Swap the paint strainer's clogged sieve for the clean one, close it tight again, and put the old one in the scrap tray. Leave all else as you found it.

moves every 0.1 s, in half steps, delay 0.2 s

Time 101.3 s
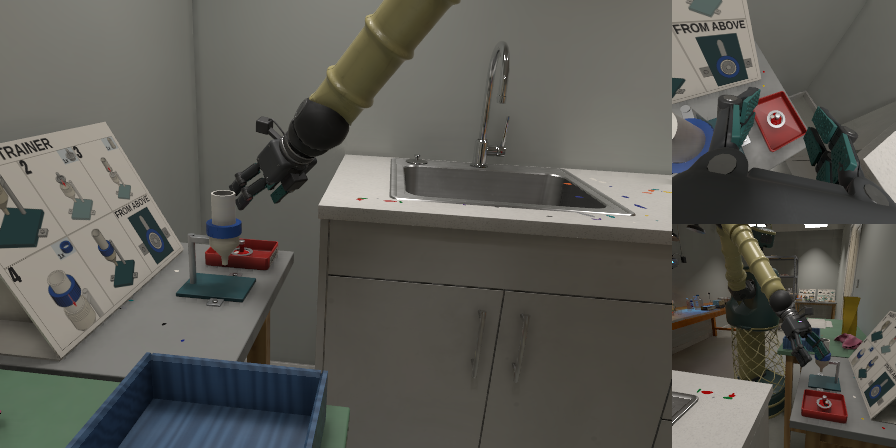C518 R465562482448566554572500569070e563437401

done
